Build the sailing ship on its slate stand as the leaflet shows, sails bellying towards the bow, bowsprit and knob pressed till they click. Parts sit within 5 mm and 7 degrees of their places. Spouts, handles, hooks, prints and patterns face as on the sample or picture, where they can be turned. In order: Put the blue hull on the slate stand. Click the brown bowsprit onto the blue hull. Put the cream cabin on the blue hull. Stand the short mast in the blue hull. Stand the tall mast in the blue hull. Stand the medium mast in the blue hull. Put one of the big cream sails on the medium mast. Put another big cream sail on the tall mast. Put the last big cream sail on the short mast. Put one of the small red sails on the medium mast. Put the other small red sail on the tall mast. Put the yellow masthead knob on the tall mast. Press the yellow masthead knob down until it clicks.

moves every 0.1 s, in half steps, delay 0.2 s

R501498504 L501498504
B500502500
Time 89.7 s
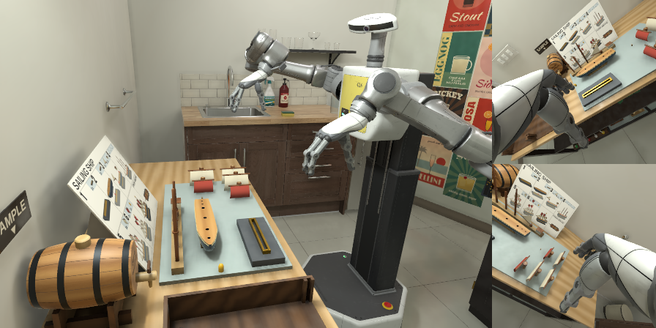C520 R506555556500600500403500477104t509490633i525612635m507613635r489613631e516513648 L557573442500600500597500523103t509510633i525388635m506387635r489387631e660561432

B501508499
B503517498
L503500497 B505527497
B507535496
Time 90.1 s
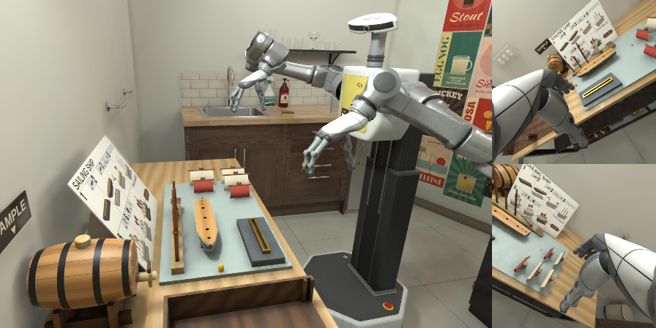C520 R506555556500600500403500477104t509490633i525612635m507613635r489613631e516513647 L557572441500600500597500523103t509510633i525388635m506387635r489387631e660561431

B508542495
B509548494
B509554494
B510559493
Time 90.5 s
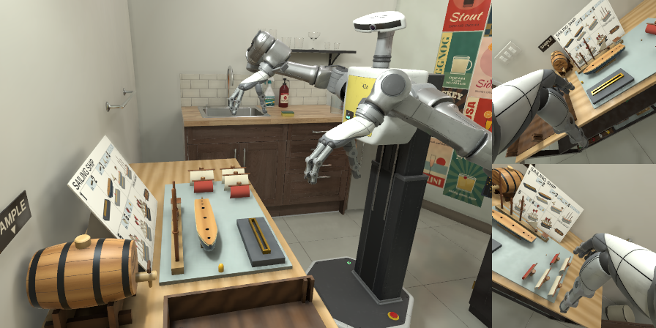C520 R506555541500600500402500478104t509490633i525612635m507613635r489613631e518513635 L556573426500600500598500522103t509510633i525388635m506387635r489387631e659561417

B511563493
B512564493
B512566493
B512565492
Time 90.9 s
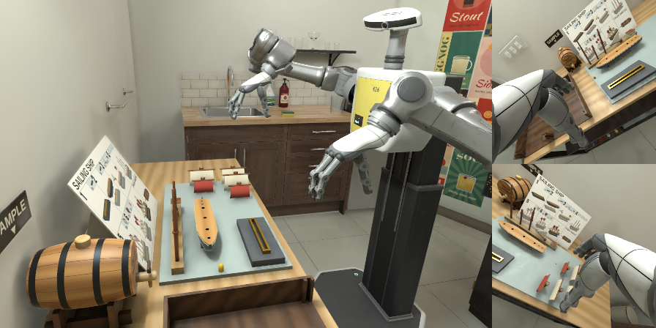C520 R507555519500600500402500480104t509490633i525612635m507613635r489613631e520513613 L555573402500600500598500520103t509510633i525388635m506387635r489387631e657561393

B512564492
B511561493
B510557494
B509552494
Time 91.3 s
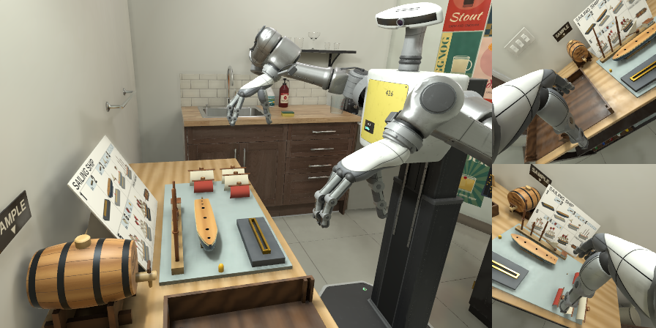C520 R507555494500600500402500482104t509490633i525612635m507613635r489613631e522513588 L552573377500600500598500518103t509510633i525388635m506387635r489387631e654561365

B508547495
B507540495
B506532496
B505524497
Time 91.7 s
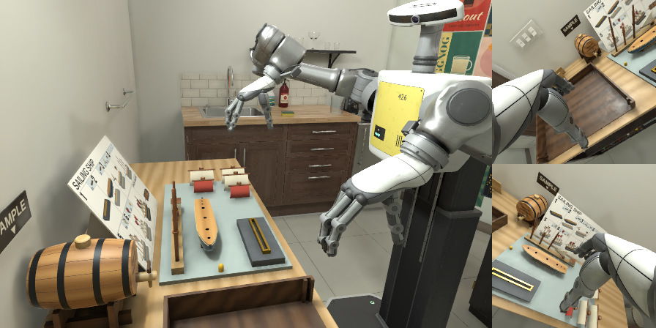C520 R507555475500600500401500484104t509490633i525612635m507613635r489613631e523513568 L550573357500600500599500516103t509510633i525388635m506387635r489387631e652561342

B503515499
B501507499
hold
R504498505
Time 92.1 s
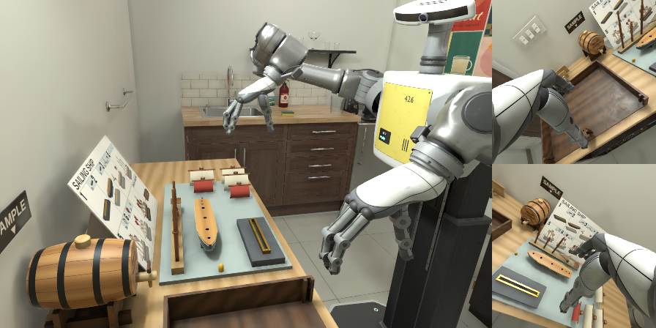C520 R506555467500600500401500485104t509490633i525612635m507613635r489613631e524513558 L548573348500600500599500515103t509510633i525388635m506387635r489387631e650561331

hold
hold
hold
hold
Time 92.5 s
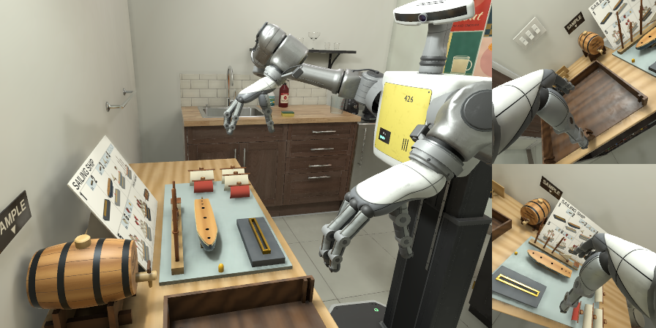C520 R506555467500600500401500485104t509490633i525612635m507613635r489613631e524513558 L548572349500600500599500515103t509510633i525388635m506387635r489387631e650561331

hold
hold
Lm500501500
Li497500500m499516499r500509501
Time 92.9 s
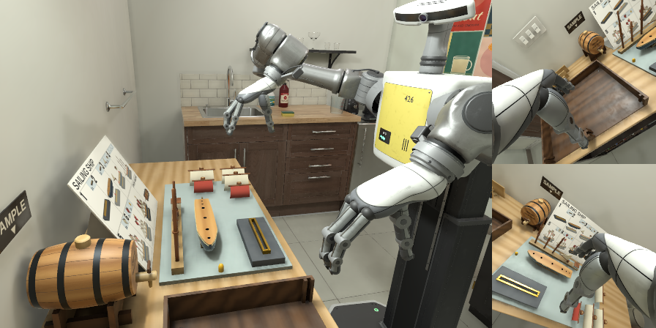C520 R506555467500600500401500485104t509490633i525612635m507613635r489613631e524513558 L548573349500600500599500515103t509510633i525388635m506387635r489387631e650561331

Li494500500m498543486r499540495
Li493500500m500558461r500566467
Li494500500m501546449r500556446
Lm502521461r502528451
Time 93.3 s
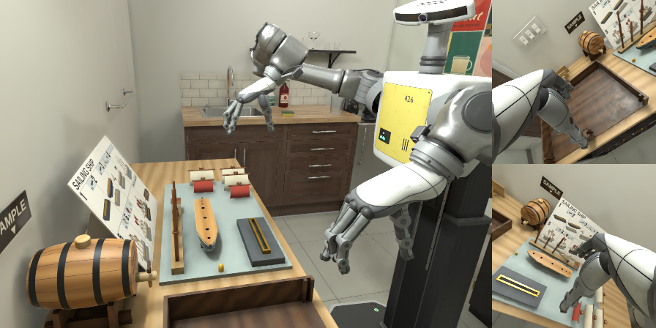C520 R506555467500600500401500485104t509490633i525612635m507613635r489613631e524513558 L548573349500600500599500515090t509510633i521388635m505419628r488414630e650561331

Lm501505482
Lm500501495r501500490
Lr500499495
hold
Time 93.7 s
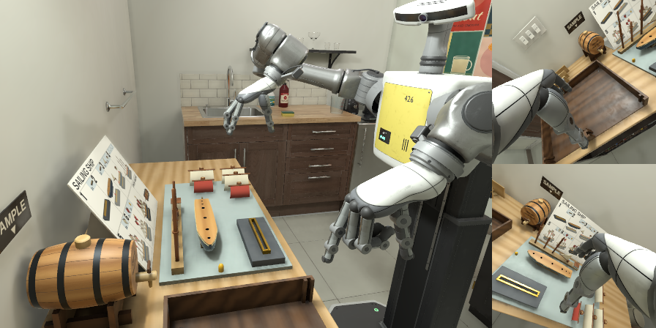C520 R506555467500600500401500485104t509490633i525612635m507613635r489613631e524513558 L548573349500600500599500515073t509510633i516388634m507453581r489457576e650561331

Ri499500500m500495500r500499500
Ri496500500m499469495r499481501
Ri494500500m499443473r499449488
Ri493500499m500445454r500434456
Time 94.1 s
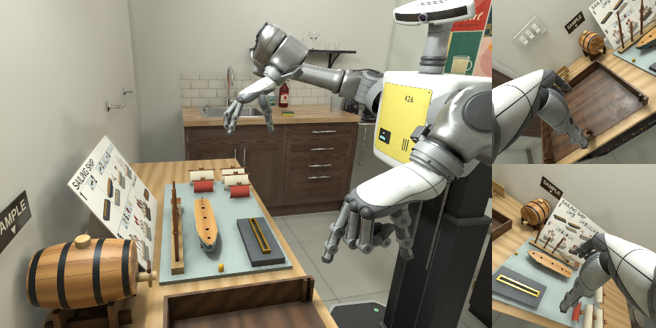C520 R506555467500600500401500485104t509490633i524612635m506609635r489612631e524513558 L548573349500600500599500515073t509510633i516388634m506453581r489456572e650561331

Rm501468453r501454445
Rm501490476r502482458
Rm501497492r501499481
Rm500499496r501500492
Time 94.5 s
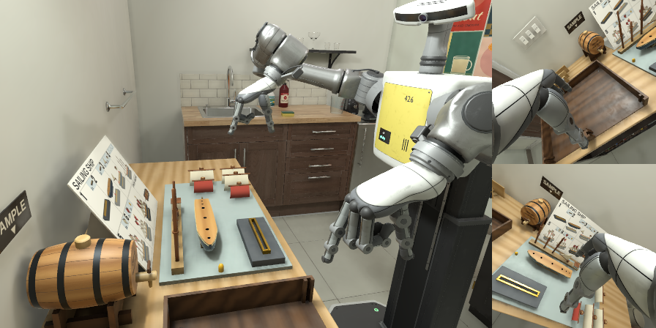C520 R506555467500600500401500485072t509490633i517608636m506548587r488544584e524513558 L548573349500600500599500515073t509510633i516388634m506453581r489456572e650561331

Rr500500496
hold
hold
hold
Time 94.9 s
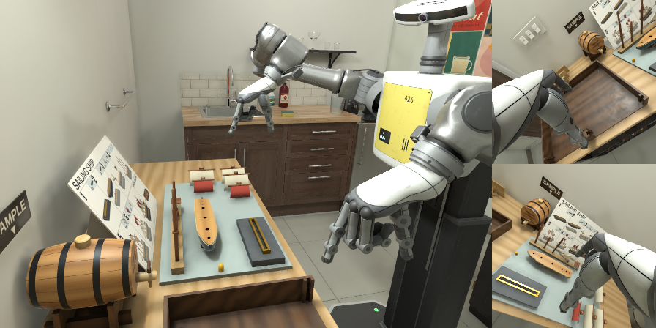C520 R506555467500600500401500485071t509490633i517608636m507547581r489543572e524513558 L548573349500600500599500515073t509510633i516388634m506453581r489456572e650561331

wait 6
R494504517498502501500t500503501i499502500 L494502517t500497501i500503501
R485510534496502500500t501506501i500499500 L481506535t501494501i500509502
R473518558494504500500t502509501i500495500 L467512560t501491500i500512501
R462524575491506499500t502510500i500491500 L455516578t502490500i500512500
R454526586489508500500t502509500i500490500 L449520589501498502500t501491500i500503500e418502500
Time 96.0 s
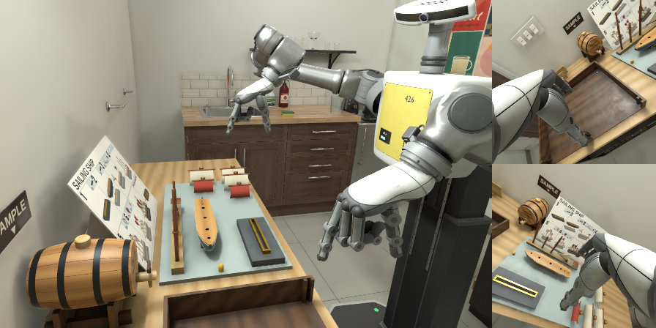C520 R504556471500600498401500486066t509494634i516607635m507547581r489543572e524514561 L545574353500600500599500515066t509506634i516394636m506453581r489456572e648560330

R452528592489508500500t502509500i500490500 L446522594501498502500t501497500i500502500e406518506
R453528593489508500500t502510500i500490500 L446524594501498502500i500501500e393532518
R454528591487510501500t500504500i500496500m500500499r500500499 L446522594t500492500i501512500m500500498r500500498e389540528
R454530591487510501500t501518499i501482499m500500497r500501497 L444524595t500499500i500500499m500500499r500500499
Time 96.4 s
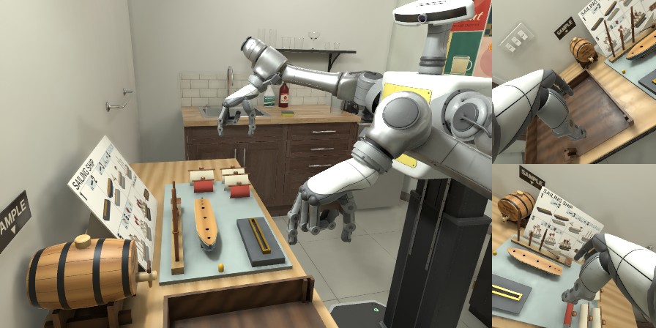C520 R494562488500600491400500491048t511506634i516595636m507547581r489543572e530520579 L534579371500600500599500516053t511497634i516402636m506453581r489456572e632560330

R453530593489508500500t500499500i500499500m500501500r500501500 L444522595501498502500t500494500i500505500
R451530594489508500500t500501500i500501500m500500501r500500501 L444524595t500502500i500495500m500500501r500500501
R453530593489510500500 L445524596
R457528588489508500500 L446524594
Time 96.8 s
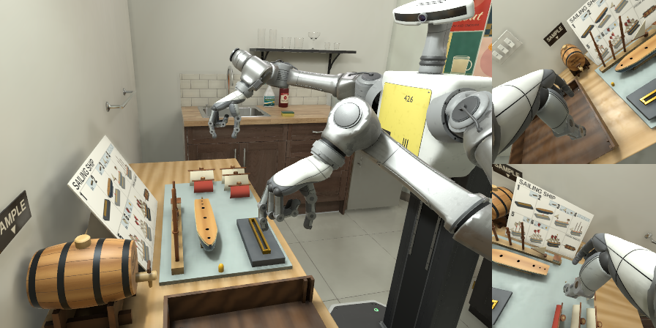C520 R483569506500599483400500498034t513515634i517584636m507547580r489544570e539525596 L522584390500600500598500518046t512493634i516407635m506453580r489456571e609568337

R460526580490508502500 L447522591
R468520562492506501500 L446524592499498503500
R480514542494504500500 L446524592
R491506521 L446524592501498502500
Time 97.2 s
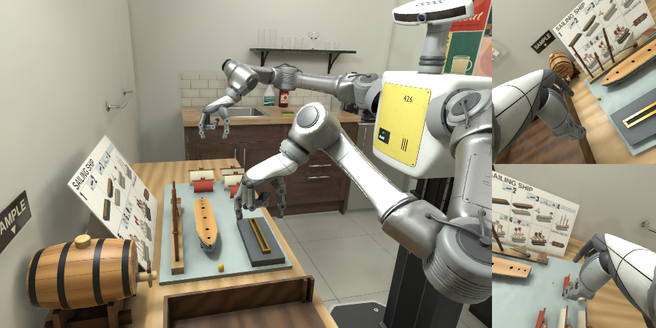C520 R474575524499597476400500504038t512513634i517589636m507547581r489543571e548529607 L510589410500600500598500518050t511494634i517404636m506453580r489456571e589576349

L446524592
L447524589
L447524589501498502500
L447524589e445500579
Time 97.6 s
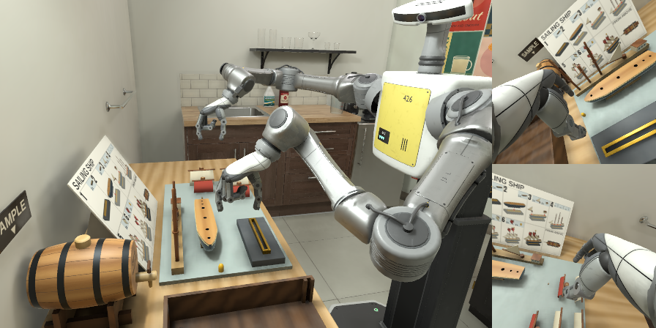C520 R471576528499597474400500504038t512513634i517589636m507547581r489543571e551530610 L497595429500600499598500519050t511494634i517404636m506453580r489456571e572580366

L447524589
L445528586
L447534579501498504500
L451546556
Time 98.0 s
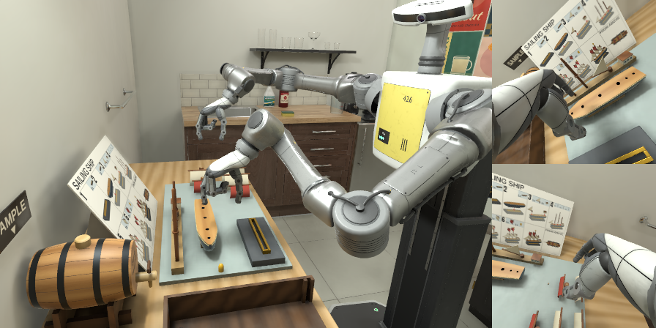C520 R471576528499597474400500505038t512513634i517589636m507547581r489543571e551530610 L485600448500600499598501520050t511494634i517404636m506453580r489456571e560580383

L458556531
L469554508
L481544496
L493524492e502502499
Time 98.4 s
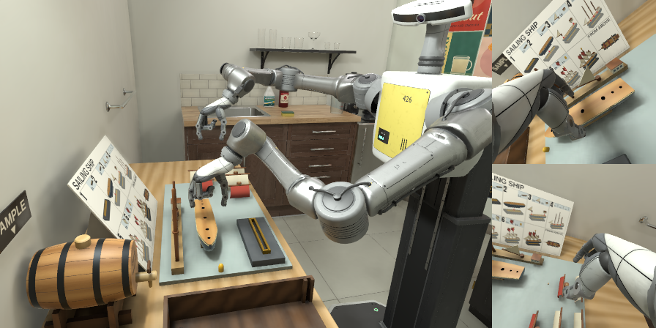C520 R471576528499597474400500505038t512513634i517589636m507547581r489543571e551530610 L475610459499600499598501521050t511494634i517404636m506453580r489456571e555582396

Le499498498
hold
hold
hold
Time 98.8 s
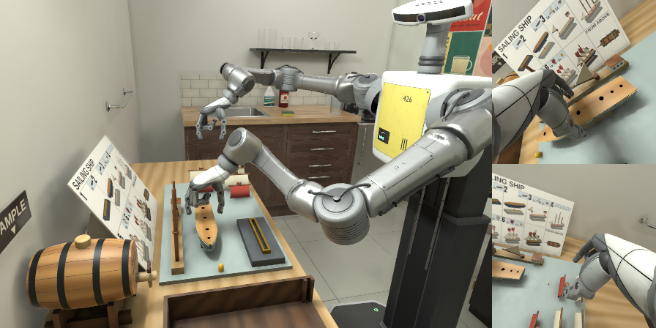C520 R471576528499597474400500504038t512513634i517589636m507547581r489543571e551530610 L473615459498600499598502521050t511494634i517404636m506453580r489456571e556583397

hold
L501498497
hold
R505494496
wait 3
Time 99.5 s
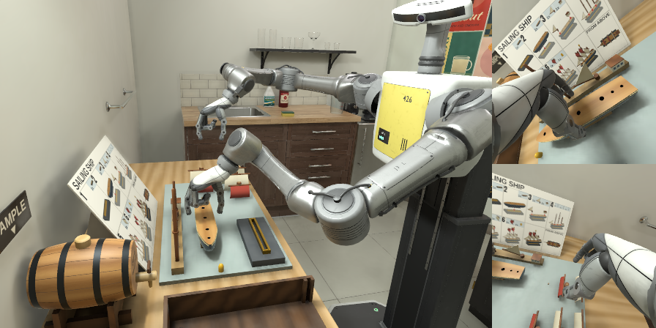C520 R471576528499597474400500504038t512513634i517589636m507547581r489543571e551530610 L473615459498600500598502521050t511494634i517404636m506453580r489456571e556583397

L503512497t500499500i499502500
L502524495t501497500i500505500
L503528497
R503498497 L503522497t501496500i500504500
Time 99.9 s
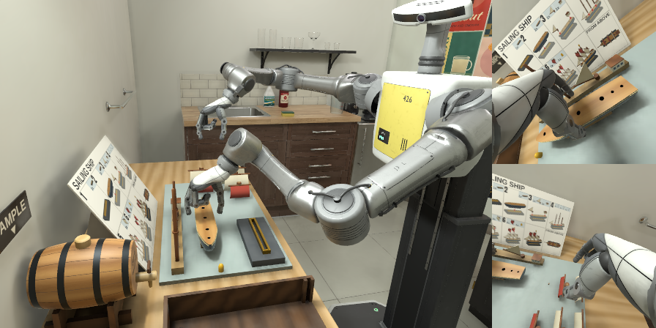C520 R472576527499597474400500504038t512513634i517589636m507547581r489543571e550530610 L473616459498600500598502521050t511494634i516404636m506453580r489456571e556583397

L504514499500500500500t501496500i500505500
Li500505500
Lt501497500i500505500
Lt501497500i500505500
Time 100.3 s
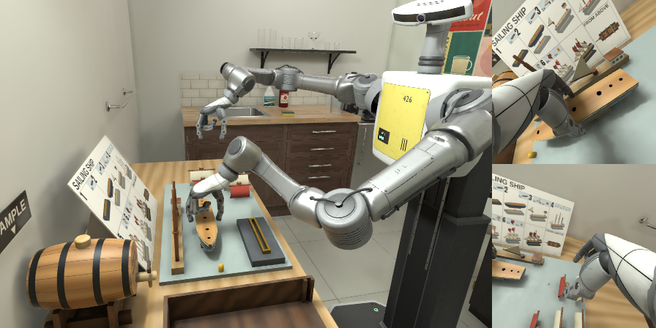C520 R472576527499597474400500504038t512513634i517589636m507547581r489543571e550530610 L473621458498600500598502521042t512490634i516410636m506453580r489456571e557586397

Li500505500
Lt501497500i500505500
Li500505500
Lt500498500
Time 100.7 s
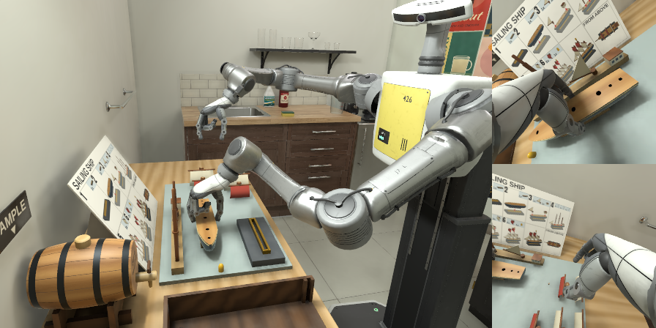C520 R472576527499597474400500504038t512513634i517589636m507547581r489543571e550530610 L473621458498600500598502521036t512487634i516416636m506453580r489456571e557586397

Lt500488499i501513498m500500497r500500498
Lt501478497i502522495r500500497
Lt502475496i503525494m500500496r500500497
Lt502473495i503527493m500500497r500500497
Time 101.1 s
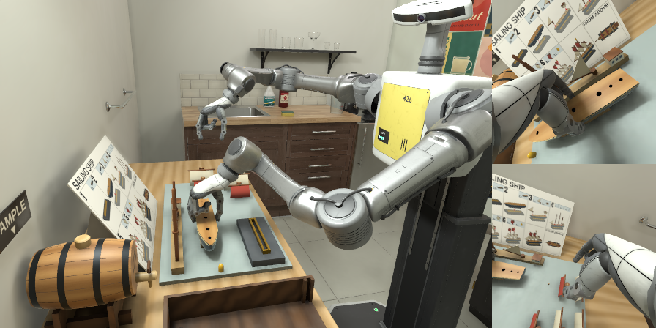C520 R472576527499597474400500504038t512513634i517589636m507547581r489543571e550530610 L473621458498600500598502521034t513486634i516418636m506453580r489456571e557586397

Lt502473495m500500497r500500497
Lt502473495m501500497r500500497
L503496497t502473495m501500497r500499497
Lt502473495m500500497r500499497
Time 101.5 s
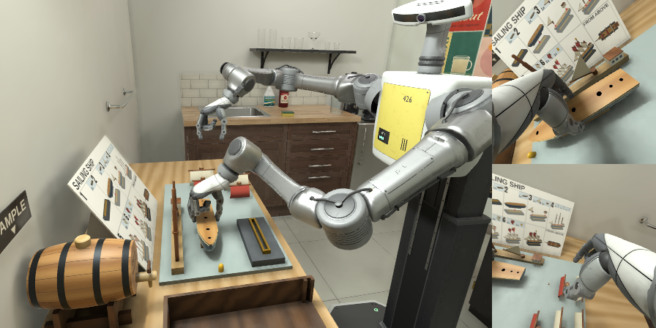C520 R472576527499597474400500504038t512513634i517589636m507547581r489543571e550530610 L473621458498600500598502521032t513485634i516420635m506453575r489456567e557586397

L503494497t502473495m500500497r500499497
Lt501473495m500500497r500499497
L504496499t501473495m500500497
Lt501473495m500499498r500499498
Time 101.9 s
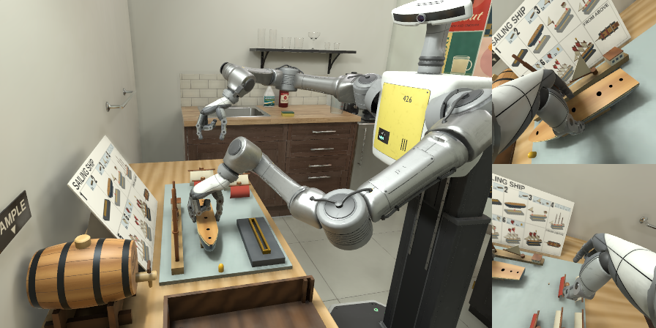C520 R472576527499597474400500504038t512513634i517589636m507547581r489543571e550530610 L473621458498600500598502521032t513485634i516420635m507453571r489455563e558586397

L504490499t501473494r500499499
L504478499t501473495m500499499
L506462498t501473495
L507444497t501473495
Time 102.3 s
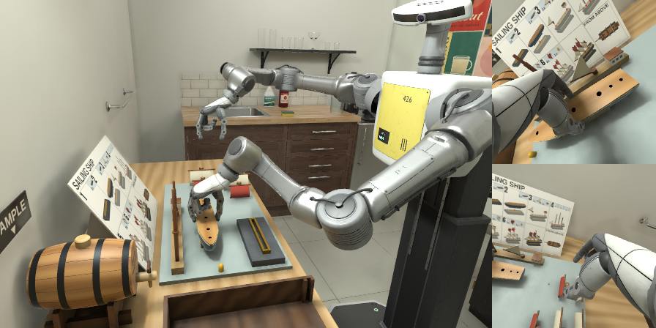C520 R472576527499597474400500504038t512513634i517589636m507547581r489543571e550530610 L473620458498600500598502521032t513485634i516420635m507452568r489454560e558586397

L525436492502500499500t501473495e492478486
L553442486504500499500t501473495e506490470
L576460479506500498500t501473495e521508460
L589480476505500496500t501473495e531522458
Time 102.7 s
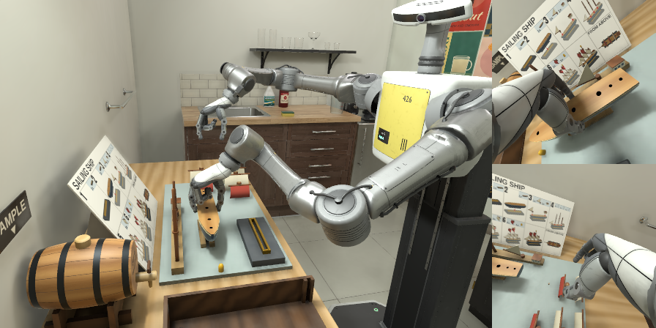C520 R472576527499597474400500504038t512513634i517589636m507547581r489543571e550530610 L475611458498600500598502521033t513485634i516420635m507452568r489453560e556583395

L593492475507500495500t501473495e537528458
L594496476507500495500t501473495e542530458
L590498478505502496500t501473495e541528463
L586502479505502496500t501473495e543526466
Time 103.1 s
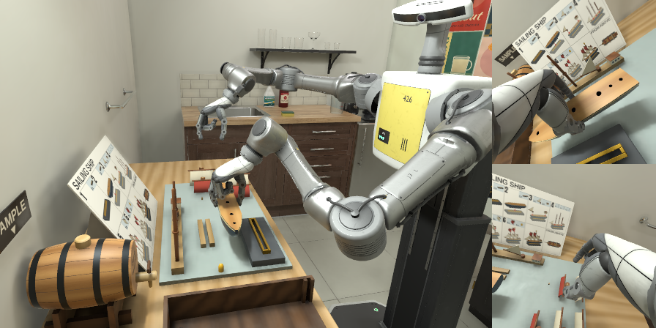C520 R472576527499597474400500504038t512513634i517589636m507547581r489543571e550530610 L492606454499600504598500521033t513485634i516420635m507452568r489453560e563586386

L572510481505500496500t501473495e539526472
L553518486t501473495e531522481
L531520492501500497500t501473494
Lt501473494
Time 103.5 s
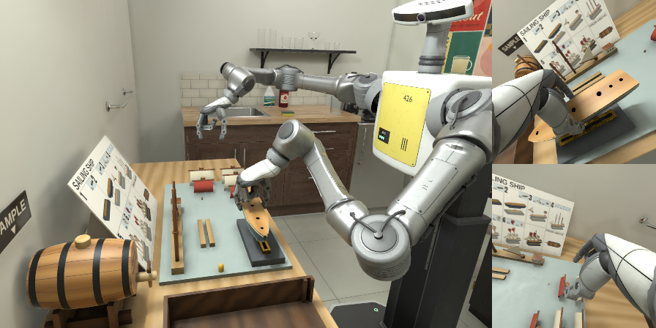C520 R472576527499597474400500504038t512513634i517589636m507547581r489543571e550530610 L509606450501600508598498521033t513485634i516420635m507452568r489453560e572592379

L506502498t501473495
Lt501473495
Lt500473495
Lt500473495
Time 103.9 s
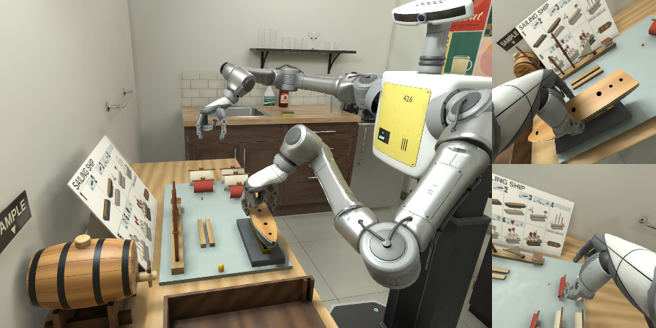C520 R472576527499597474400500504038t512513634i517589636m507547581r489543571e550530610 L513609449502600509598497521033t513485634i516420635m507452568r489453560e575594378

Lt500473495
Lt500473495
Lt500473495
L502498499t500473495
L502504499501500502500t500473495
L502508499t500473495
L503510497501500502500t500473495
L503510497t500473495
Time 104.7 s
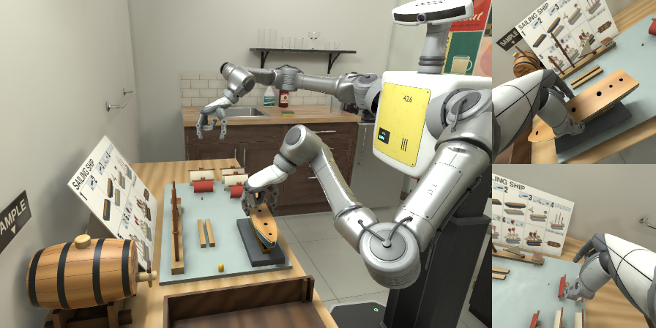C520 R472576527499597474400500504038t512513634i517589636m507547581r489543571e550530610 L513610449501600509598497521033t513485634i516420635m507452568r489453560e575595378

L500510496t500473495
L500508496t500473495
L502508493t500473495
L504506494t500473495
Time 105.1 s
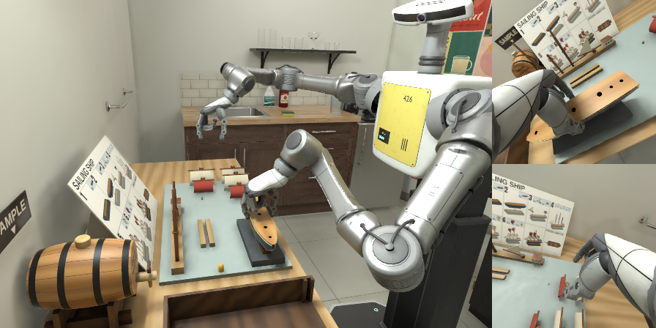C520 R472576527499597474400500504038t512513634i517589636m507547581r489543571e550530610 L513612449501600509598497520033t513485634i516420635m507452568r489453560e576596377

L505504496498500501500t500473495
L503504501494500500500t500473495
L501506504490500497500t500473495
L500506506489500498500t500473495
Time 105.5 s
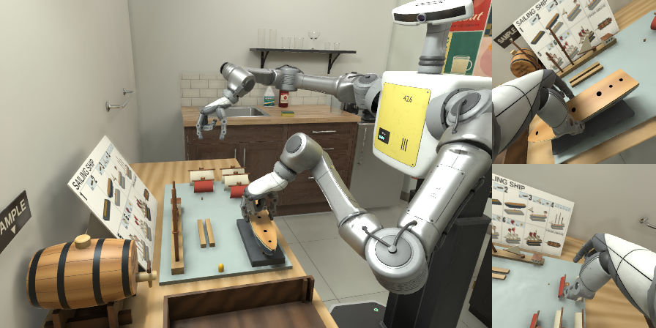C520 R472576527499597474400500504038t512513634i517589636m507547581r489543571e550530610 L513614448501600509598498520033t513485634i516420635m507452568r489453560e578597376

L502504506491500499500t500473495
Lt500473495
Lt500473494
Lt500473495
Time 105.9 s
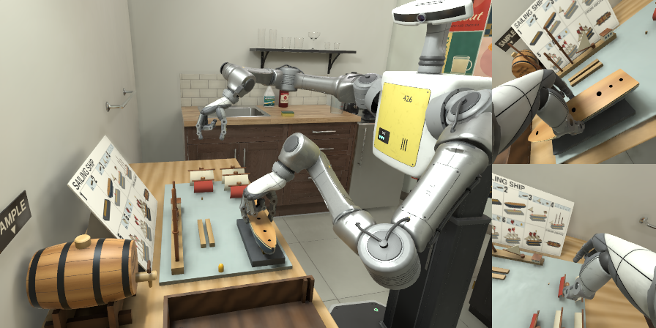C520 R472576527499597474400500505038t512513634i517589636m507547581r489543571e550530610 L512616449502600502598498521033t513485634i516420635m507452568r489453560e575596379

Lt499473495
Lt499473495
Lt499474495i503526494
L502500499t499488499i501513498
Lt500501500i500501500
Li500499500
L503496497
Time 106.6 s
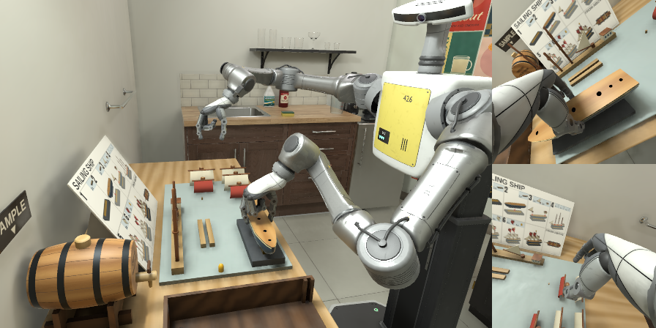C520 R472576527499597474400500504038t512513634i517589636m507547581r489543571e550530610 L513616449502600501598498521033t513485634i516419635m507452568r489453560e575596379

L503488497t500500499i500499500
L501480497t500501500i500499500
L502472499t499504500i500495500m500500501r500501501
L502464499t499507500i501490499m500501506r500502505
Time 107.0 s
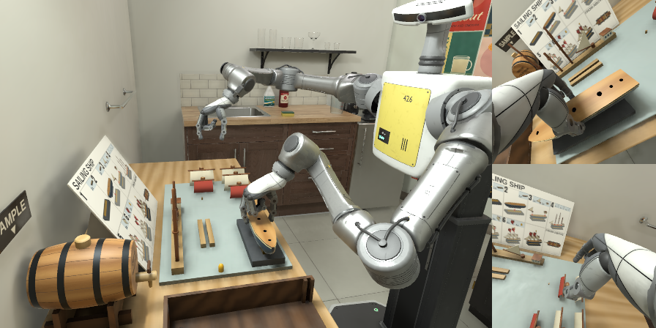C520 R472576527499597474400500505038t512513634i517589636m507547581r489543571e550530610 L513615449502600501598498521036t512487634i516417636m507452568r489453560e575596379

L502470499t499508500i501488500r500501506
L504484499i500491500m500500506r500501506
Lt500502500m500500506r500501506
Lm500500506
